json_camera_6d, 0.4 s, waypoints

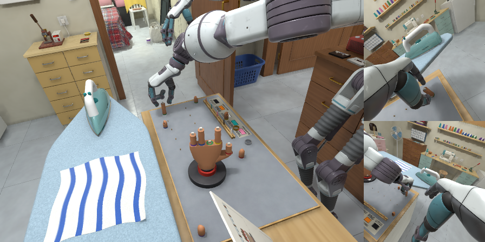R 3 -380 1021, 21 90 38, -89 34 -31, 119, tips 21 -14 152, 30 130 154, 6 130 154. L -82 -84 963, 7 81 59, 95 -23 20, 19, tips 21 -31 153, 23 -85 155, 9 -55 93. Camera 573, -10 -80 -60
{"right": {"position": [0.003, -0.380, 1.021], "rotation": [0.409, 0.276, -0.870, -0.888, 0.340, -0.309], "gripper": 0.119, "thumb": [0.021, -0.014, 0.152], "index": [0.030, 0.130, 0.154], "middle": [0.006, 0.130, 0.154]}, "left": {"position": [-0.082, -0.084, 0.963], "rotation": [-0.295, -0.545, 0.785, 0.953, -0.228, 0.200], "gripper": 0.019, "thumb": [0.021, -0.031, 0.153], "index": [0.023, -0.085, 0.155], "middle": [0.009, -0.055, 0.093]}}

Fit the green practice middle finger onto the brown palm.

{"right": {"position": [0.003, -0.380, 1.021], "rotation": [0.409, 0.275, -0.870, -0.888, 0.340, -0.310], "gripper": 0.119, "thumb": [0.021, -0.013, 0.152], "index": [0.030, 0.130, 0.154], "middle": [0.006, 0.130, 0.155]}, "left": {"position": [-0.081, -0.076, 0.969], "rotation": [-0.295, -0.546, 0.784, 0.953, -0.227, 0.200], "gripper": 0.018, "thumb": [0.022, -0.031, 0.153], "index": [0.023, -0.084, 0.155], "middle": [0.009, -0.055, 0.093]}}
